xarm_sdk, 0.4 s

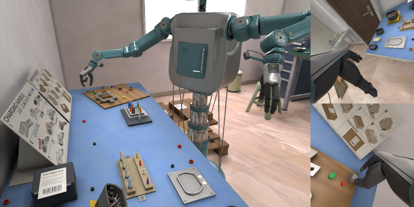R 416 -695 71, 0 0 -100, 95 -31 0, 17, tips 15 24 125, 15 69 125, 6 43 74. L 373 499 248, 0 0 -100, -86 -50 0, 96, tips 15 12 123, 21 -106 124, 4 -106 125. Base. Camera 1148 714 554, -66 -64 -39, -69 72 -2
right.set_servo_cartesian([415.5, -695.3, 70.7, -179.9, 0.0, 72.1])
right.set_gripper_position(152)
right.move_thumb(15.2, 23.9, 124.6)
right.move_index(14.9, 68.9, 125.1)
right.move_middle(6.3, 43.1, 74.4)
left.set_servo_cartesian([372.7, 499.5, 248.0, -180.0, -0.2, -59.7])
left.set_gripper_position(850)
left.move_thumb(15.2, 12.0, 123.1)
left.move_index(21.2, -105.7, 124.2)
left.move_middle(4.1, -106.2, 125.3)
base.move(0.0, 0.0, 0.0)

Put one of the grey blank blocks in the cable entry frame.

right.set_servo_cartesian([415.1, -694.4, 55.7, -179.9, 0.0, 72.1])
left.set_servo_cartesian([372.7, 499.4, 248.0, -179.9, -0.2, -59.7])
